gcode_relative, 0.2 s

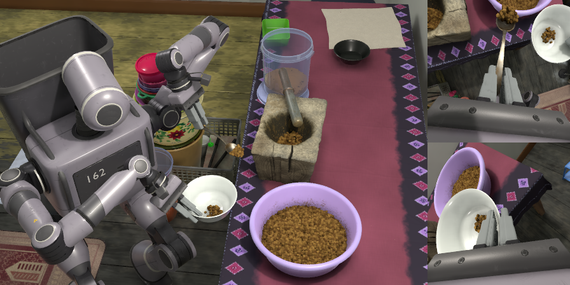R 436 100 168, 63 40 -66, 15 -90 -40, 11. L 243 264 282, 41 14 -90, 32 -95 0, 13. Camera 1407 -470 1492, -61 40 -68, 59 80 -5

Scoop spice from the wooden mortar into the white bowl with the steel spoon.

T1 G91 G1 X0.0 Y0.0 Z0.0 A0.0 B0.0 C0.0 S0.4
T2 G91 G1 X5.9 Y-6.5 Z0.2 A0.0 B0.0 C-9.8 S0.0
